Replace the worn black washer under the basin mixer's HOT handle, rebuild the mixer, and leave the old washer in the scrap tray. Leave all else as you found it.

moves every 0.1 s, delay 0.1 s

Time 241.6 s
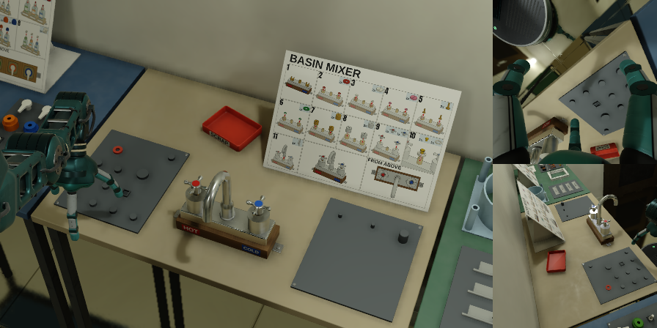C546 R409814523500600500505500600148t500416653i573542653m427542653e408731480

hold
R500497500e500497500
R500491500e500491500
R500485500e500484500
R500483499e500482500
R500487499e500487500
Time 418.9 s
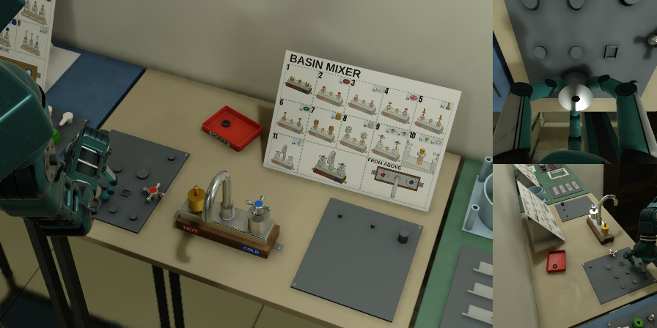C546 R408830545500600500561500421044t500471651i527516651m473516652e420752468

R512472497500497500500
R523469495500496500500
R534468494499495500500
R542470492499495500500
R545473492499495500500
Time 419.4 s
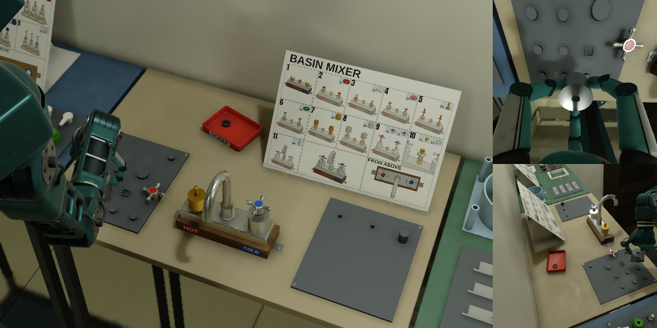C546 R418815543500600500565500424044t500471651i527516651m473516652e424754464

R546476491499495500500
R547477492500495500500
R548480492500495500500
R549482491499494500500
R550484491499494500500
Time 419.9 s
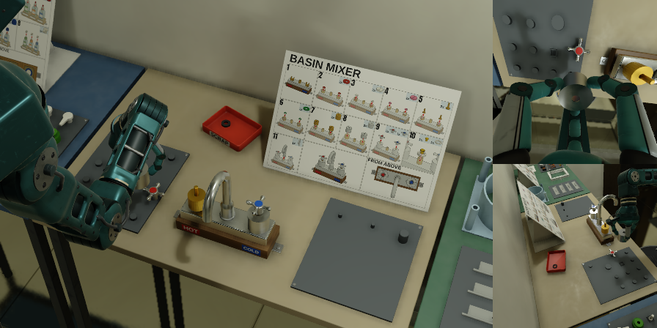C546 R442803539500600501572501430044t500471651i527516651m473516652e434753464

R549485491499495500500
R547488491500496500500
R542492492500496499500
R531498494499496499500
R521503496
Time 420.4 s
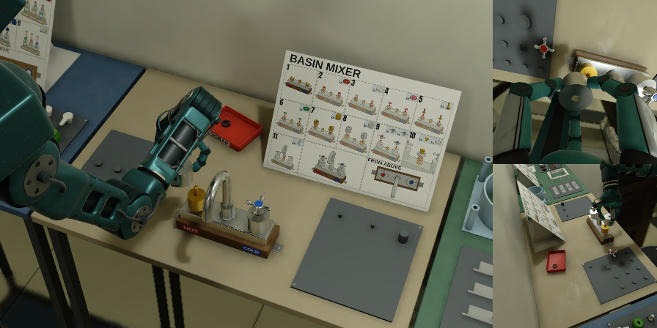C546 R467796534500600501578501437044t500471651i527516651m473516652e446748467

R510507498500499500500
R503508500
R500505500
hold
hold
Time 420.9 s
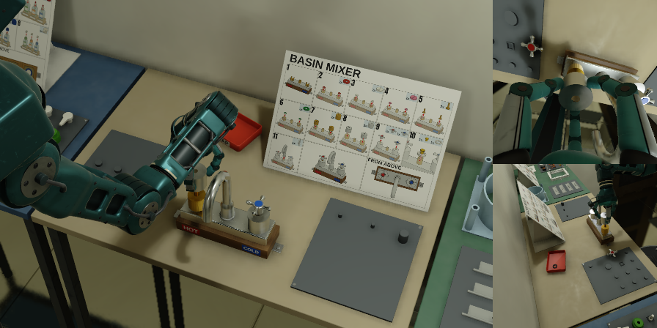C546 R472799533500600500579500439044t500471651i527516651m473516652e449747468

hold
hold
R499508500499500500500
R499516499
R500520499
R500519500
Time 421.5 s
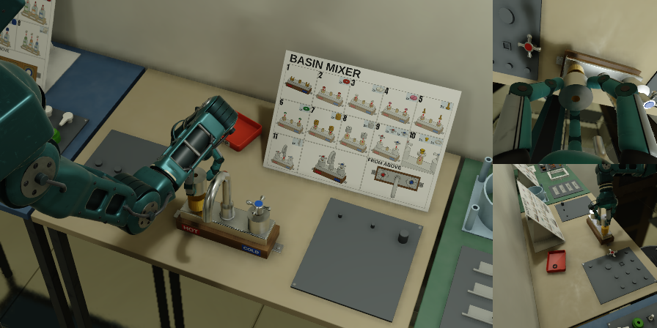C546 R472803533500600499579500439044t500471651i527516651m473516652e449747468

R500515500
R500512500500500499500
R500510500
R499510500i478489490m522489490
R500510500i478489490m522489490
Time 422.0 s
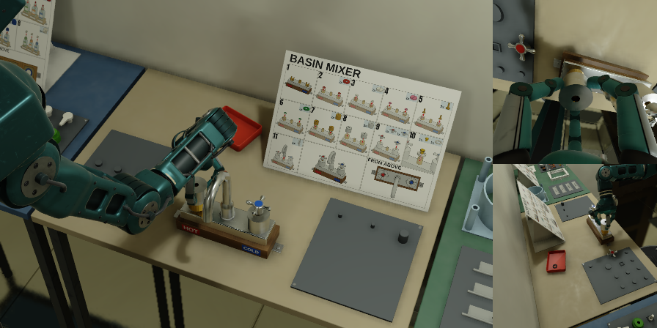C546 R472810533501600499579499439044t500471651i527516651m473516652e449747468

R500510500i478489490m522489490
R500510500i478489490m522489490
R500509500i478489490m522489490
R500509500i478489490m522489490
R500508500i478489490m522489490
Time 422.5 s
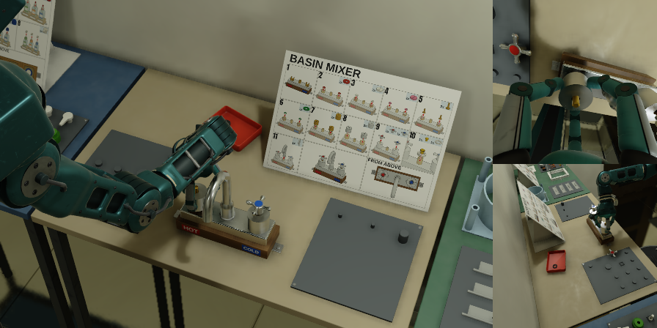C546 R472816533501600499579499439044t500471651i527515651m473516652e449746469

R500505500i478489490m522489490
Ri478489490m522489490
Ri478489490m522489490
Ri478489490m522489490
Ri478489490m522489490
Ri478489490m522489490
Rt500510497i483492494m517492494
R500501500t500503499i494497498m506497498
R500502500t500499500i501500500m499500500
R500501500t500499500
R500499500t500498500i501501500m499501500
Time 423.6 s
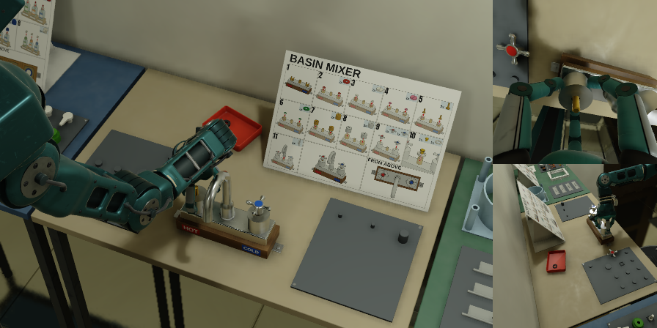C546 R472817533501600499579499439047t500470651i528516652m471516652e450746469

R500491500t500498500i502501500m498501500
R501483500t500498500
R500479500
R500481499t500498500i501501500m499501500
R499489500t500497501i502501501
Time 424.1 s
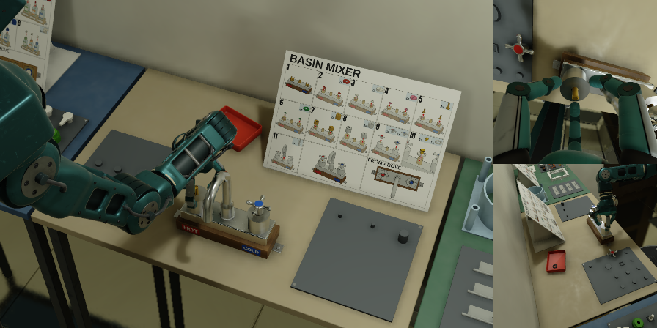C546 R472811533501600499579499439052t500467651i530517652m470518652e449747468

R500497500t500497501m499501500
Rt500497501
hold
R499499501t500502501i497499500m502499501
R494496504500503500500t500504501i495497500m503498501
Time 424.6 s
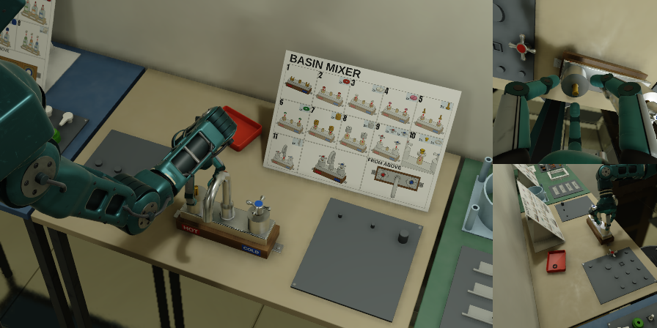C546 R472809533501600499579499439057t500463652i532518653m468518652e449747468

R487494509500507500500t500505500m504498500
R477498516500512500500t500506500i495497500m505497500
R468503523500515500500t500502500i499499500m501499500
R462508527501517500500t500505498i494497498m506497498
R461512528501518500500t500502500i498499500m502499500
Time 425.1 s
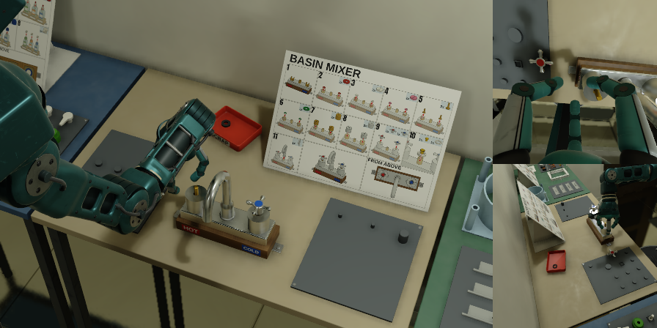C546 R461808541500600499567499425044t500470653i526515653m473516653e444748469

R463518526501518500500t500505499i495497499m505497499
R467521523501517500500t500508497i490494496m510494496
R476523517501515500500t500499500i501501500m500500501
R485523511501512500500
R493518505
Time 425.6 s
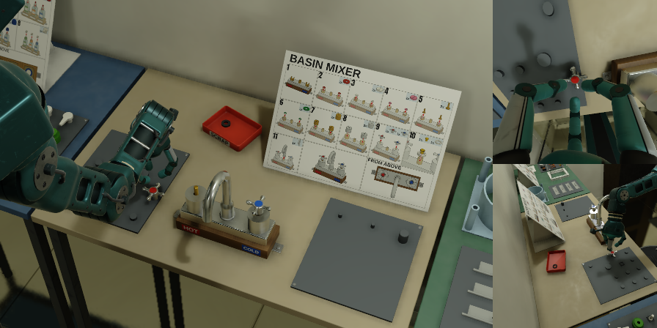C546 R445819552500600499541499409030t500475651i520511650m480512651e435747474

R498512501501502500500t500498501
R500506500i501501501
hold
hold
hold
hold
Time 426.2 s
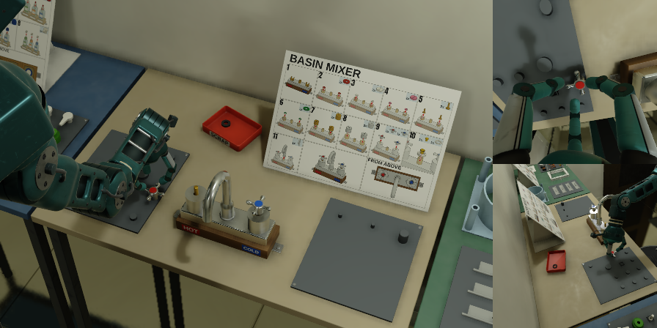C546 R444823553500600500538500407040t500471652i525514653m476514653e434746476

R500503499
R500508499
R500513499
R500515500
R500516501
R500514501
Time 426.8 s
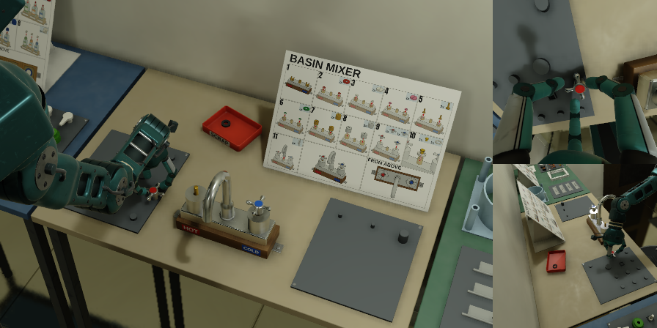C546 R444828553500600500538500408040t500472652i525514653m476514653e435745478

R500508500
hold
hold
Rt500503500i497498500m503498500
Rt500508500i492496500m508495500
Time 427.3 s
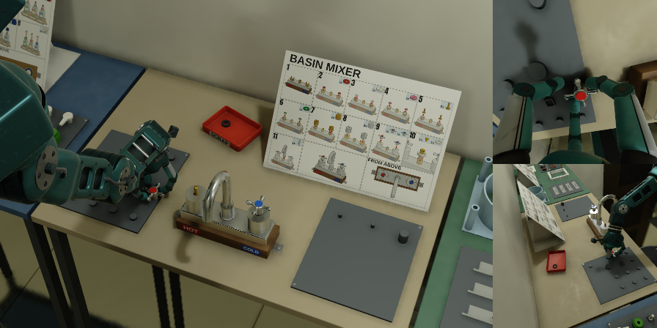C546 R444832553500600500538500408040t500472652i525514653m476514653e435742481

Rt500512500i489494500m511493500
Rt500509500i492496500m505497499
Rt500502498i495497497m505497497
Rt500503496i490494493m511494493
Rt500508495i484491490m518490490
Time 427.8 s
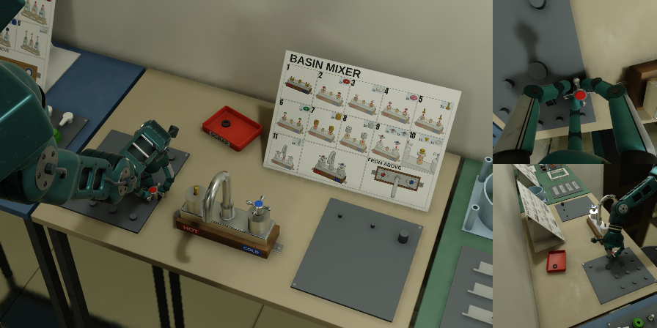C546 R444832553500600500538500408023t500483652i518511654m481511653e435742480

Rt500509496i483490491m518490490
Ri484491491
Rt500502499
R500499500
R500494500
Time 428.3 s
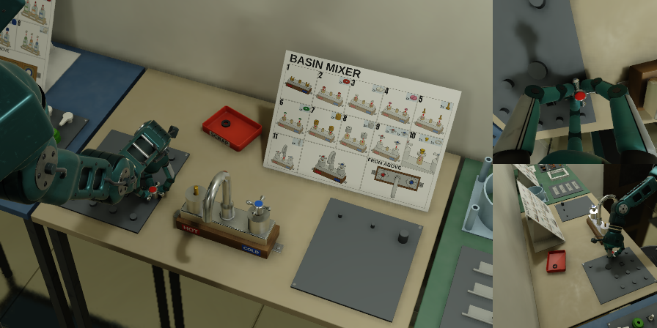C546 R444832553500600500538500408017t500490647i518510652m483510652e435742480

R501487500
R503478499
R506470495500499500500
R513464491500498500500
R520461487
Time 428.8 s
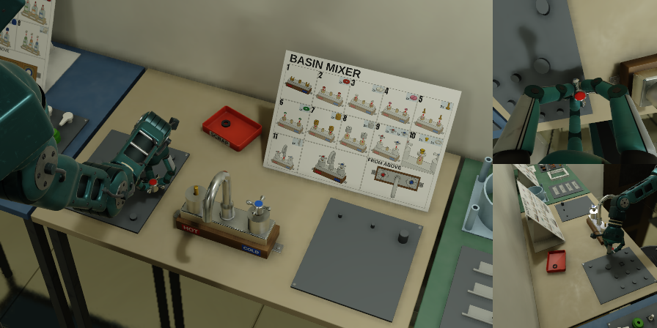C546 R445823552500600500539500408017t500490647i517510652m483510652e435747475

R526462483499498500500
R529465481499498500500
R532468479499498500500
R534471479499498500500
R532477480499498500500
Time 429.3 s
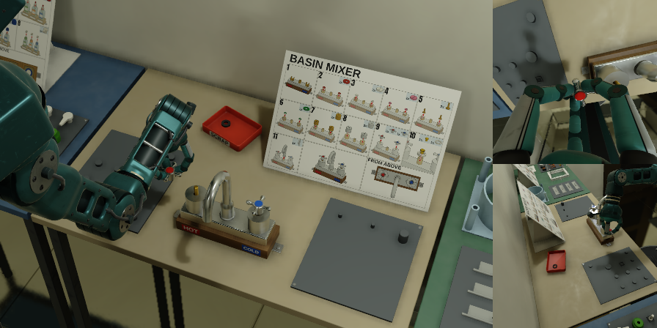C546 R458804543500600501542500409017t500490647i517510652m483510652e439751467

R528484482500498500500
R522493486
R514501491499499500500
R507507496
R502508499
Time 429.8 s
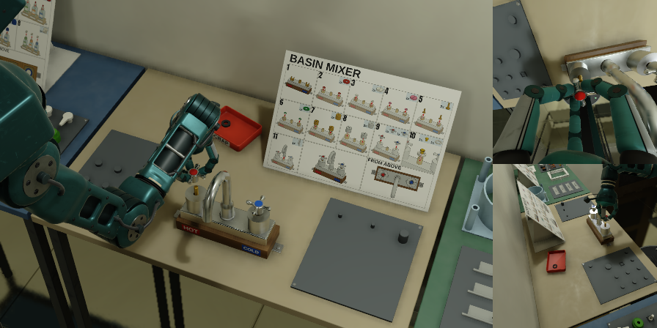C546 R471797535500600500544500410017t500490647i517510652m483510652e444751464

R500505500
hold
hold
R500505500
R499510500
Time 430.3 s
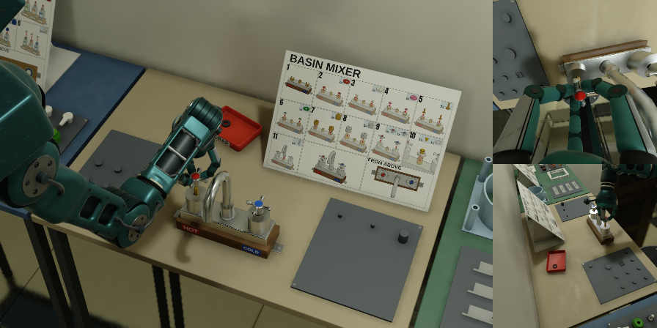C546 R472800534500600500544500410017t500490647i517510652m483510652e444751464

R499511500
R500510500
R500508500
R500507499
R500504499
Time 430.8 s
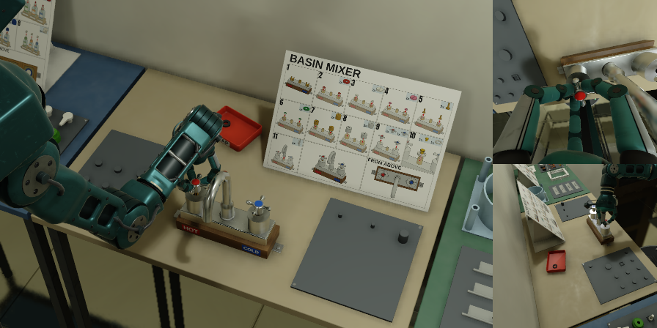C546 R472805534500600500544500410017t500490647i517510652m483510652e444751463

R500502500
hold
Ri484492492
Ri484492492
Ri484492492
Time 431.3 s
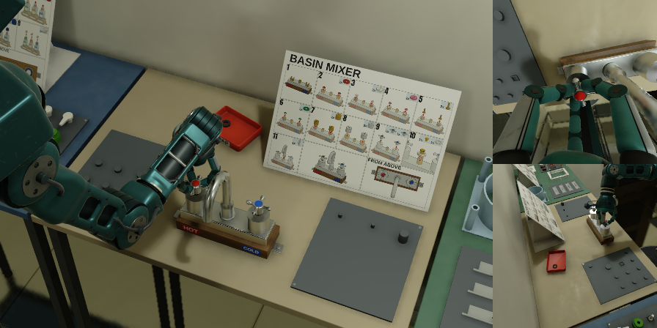C546 R472806534500600500544500410017t500490647i517510651m483510652e444751463

Rt500500499i488494494m513493493
R500501500t500500499i496498498m505498498
Rt500499500i501500500m499500500
Rm499501500
R500499500t500498501i501501500m498501500
R500497500t500497501i502501500m498501500
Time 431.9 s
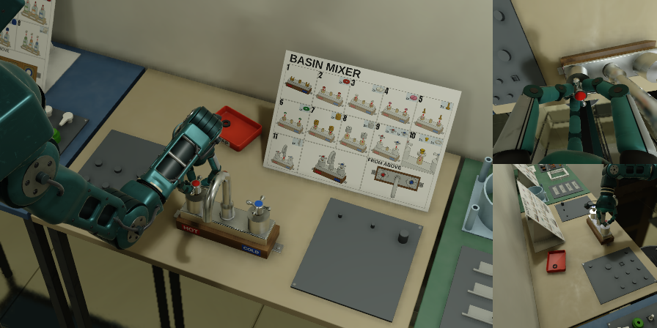C546 R471806535500600500544500410020t500489647i519511652m481511652e444751463

R500495501
R500496501
R500497501t500497501
Rt500493503
Rt500492503m499500500
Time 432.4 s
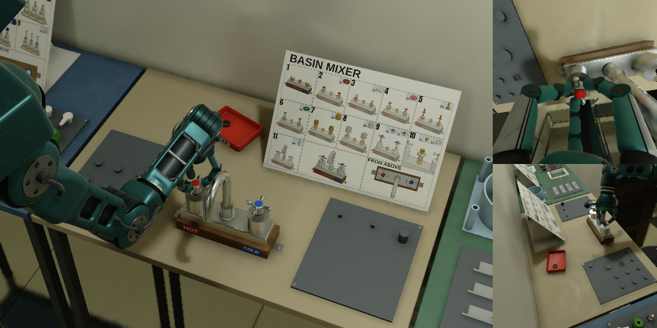C546 R471804535500600500544500410025t500486648i521512652m480512652e444751463

Rt500496503i499499500m502499500
Rt500500502i494496500m504498500
Ri491495500
Rt500503501i497498501m504498500
Rt500504501i502501500m500500499
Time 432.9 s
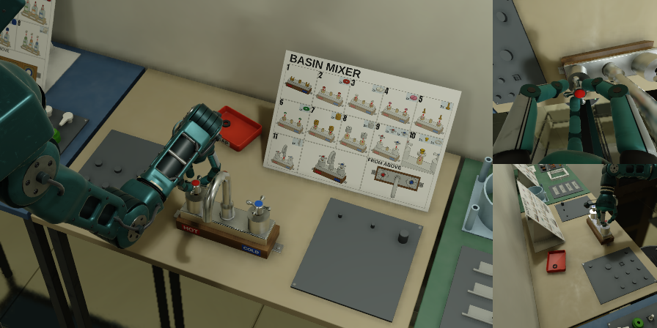C546 R472804535500600500544500410025t500480652i518510653m481511653e444751464

R500501500t500505500m500500499
Rt500506497i488493495m510494495
Rt500514492i475486487m523487488
Rt500522485i465480475m533481477
Rt500520486i464479472m535480473
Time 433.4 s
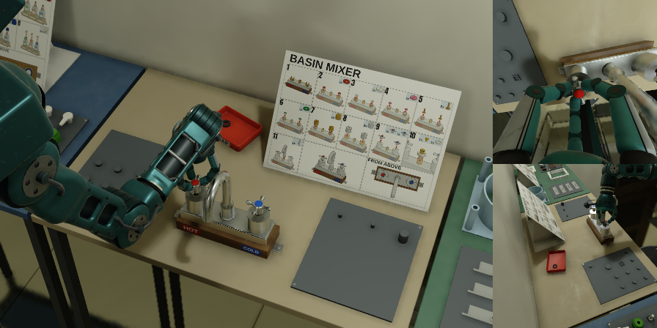C546 R472804535500600500544500410017t500489650i517510652m482510652e444751464

R500500500t500518488m536480473
R500503500t500516490i464480472
R500506500
R500508500
R500510500i464480472
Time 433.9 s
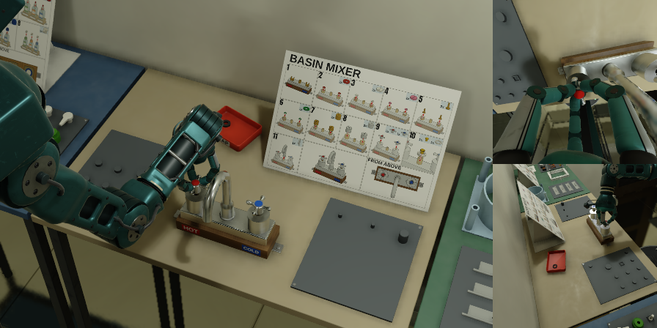C546 R472805535500600500544500410014t500492648i516509652m482510652e444751464

R500513500
R499515500
R499515499t500517488i465480472m535480474
hold
hold
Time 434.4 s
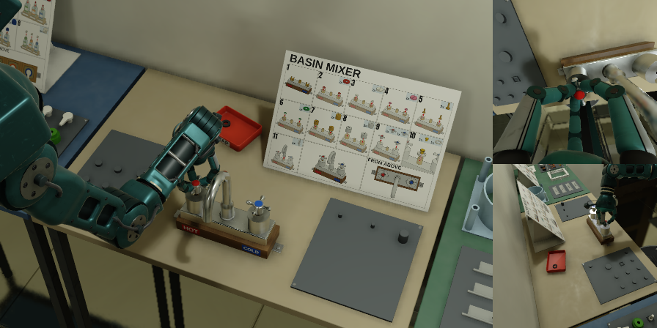C546 R472805535501600501544500410014t500492648i516509652m482510651e444750464

R499508499t500514491i468481476m532482478
R500503499t500512493i470483479m530483480
R500497499t500506497i472484481m528484482
R500493498t500505497i473485482m527484483
R500493499t500505497i474485483m527485483
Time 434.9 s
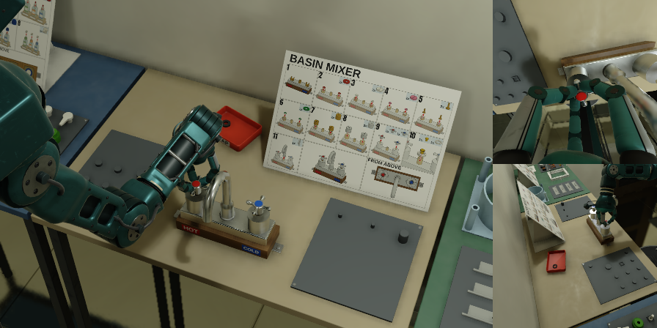C546 R472805535500600499544499410012t500495646i515509652m482510652e444751464

Rt500505497
Ri474486483m526485483
Rt500504498m526485484
Ri474486484m526486484
Ri474486483m526486484
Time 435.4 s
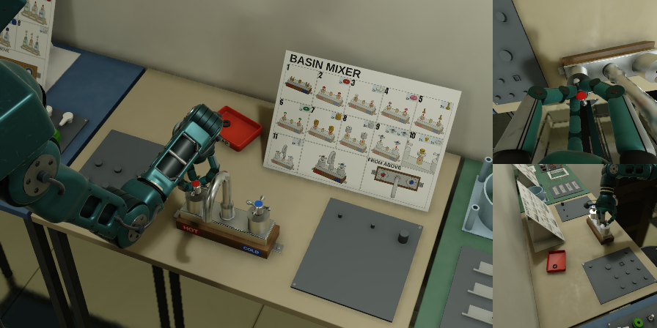C546 R472805535500600500544500410013t500495646i516509652m482510652e444751463

Rt500503498i480489488m520489489
Rt500501499i493496496m507496497
R500496499t500499500i501500500m499500500
R500496499t500498500
R500496498i501501499m499500499
R499495498t500497500i502501499m499501499
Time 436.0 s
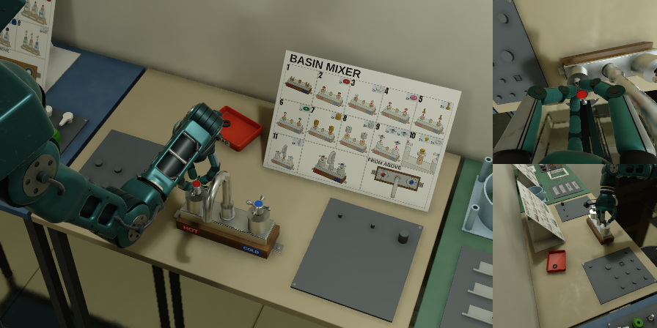C546 R472803535500600500544500410016t500494646i517510653m480512653e444751464

R499492499t500491502i505503500m495503500
R500489500t500484504i508504500m493504500
R499485500t500484505m496503500
R495481497500497500500t500488504
R488478494500494500500t500493502
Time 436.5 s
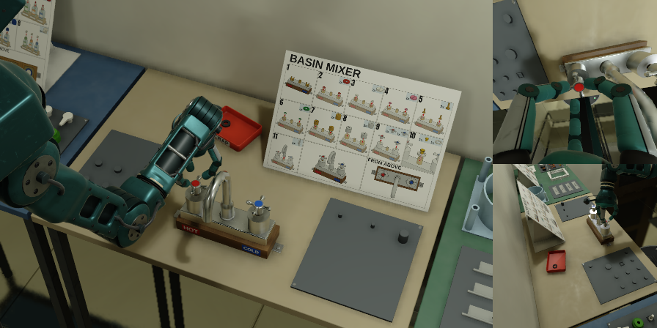C546 R472798535500600500544500410035t500479650i523513652m475514652e444751464

R476479487500491500500
R464482481499489501500
R457487478499487501500
R457491478500487500500t500499500
R465496482500490500500
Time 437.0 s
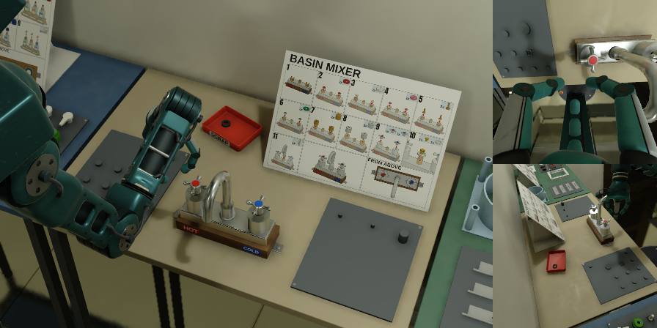C546 R458788528500600500559500419041t500472652i525514652m475515652e438754459

R475499487499493501500
R488500493
R496500498
hold
hold
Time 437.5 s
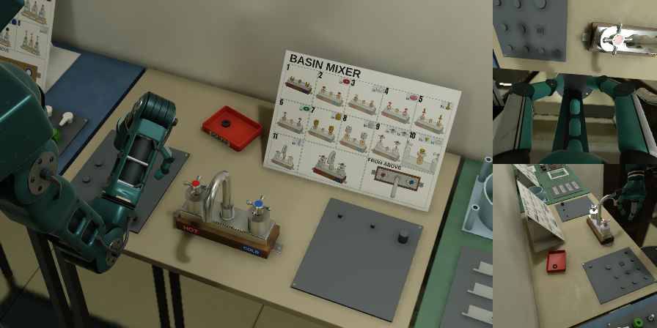C546 R446787522500600500567500426041t500471652i525514652m475515652e433757454

hold
hold
hold
hold
hold
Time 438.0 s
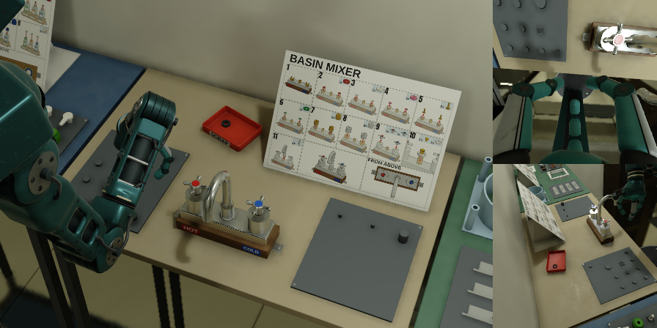C546 R446787522500600500567500426041t500471652i525514652m475515652e433757454

hold
hold
hold
hold
hold
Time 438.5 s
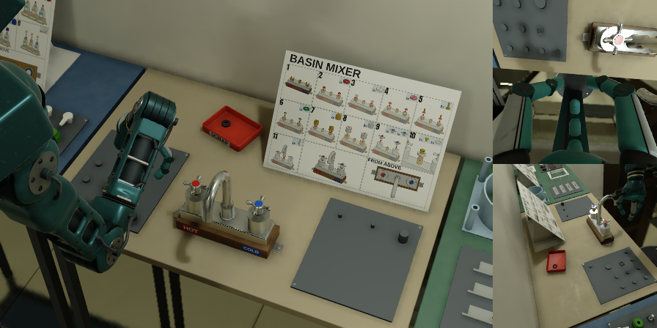C546 R446787522500600500567500426041t500471652i525514652m475515652e433757454

done
